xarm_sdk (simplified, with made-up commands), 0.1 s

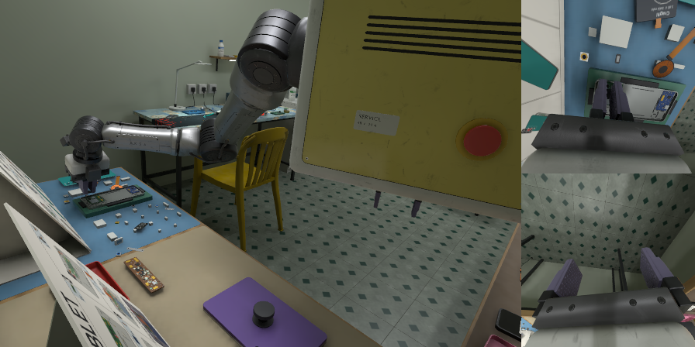R 448 -35 908, 0 0 -100, 0 -100 0, 94. L 76 771 905, 11 29 -95, 94 -35 0, 9. Base. Camera -499 28 1310, 87 34 -37, 40 -91 9
right.set_servo_cartesian([447.8, -34.9, 907.9, 180.0, 0.0, 0.0])
right.set_gripper_position(850)
left.set_servo_cartesian([75.6, 770.6, 904.7, -179.9, -18.0, 69.3])
left.set_gripper_position(84)
base.move(0.0, 0.0, 0.0)

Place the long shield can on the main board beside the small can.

right.set_servo_cartesian([447.5, -35.0, 908.0, 180.0, 0.0, 0.0])
left.set_servo_cartesian([75.6, 770.6, 895.7, -179.9, -18.0, 69.4])
left.set_gripper_position(67)
base.move(0.0, 0.1, 0.0)
